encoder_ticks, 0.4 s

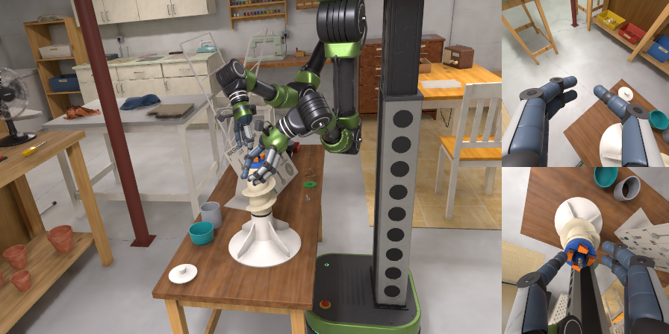R joints -53 37 85 35 -105 126, 390 274 399, 1 -8 -100, 52 -85 7, 51, tips 0 -36 150, 12 33 150, -12 32 151. L joints 75 -11 139 57 -99 66, 316 551 422, 52 57 -64, 71 -70 -4, 24, tips 0 21 146, 12 -20 146, -12 -19 146. Torso joints 678. Base. Camera 90 1436 852, 22 -89 -41, -98 -20 -10
1448,2465,3013,2448,852,3483,51,0,-36,150,12,33,150,-12,32,151,2900,1928,3630,2701,923,2799,24,0,21,146,12,-20,146,-12,-19,146,678,0,0,2048

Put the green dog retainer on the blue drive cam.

1448,2465,3013,2448,852,3483,126,0,-75,146,12,74,147,-12,74,147,2900,1928,3630,2701,923,2799,24,0,21,146,12,-21,146,-12,-19,146,678,0,0,2048
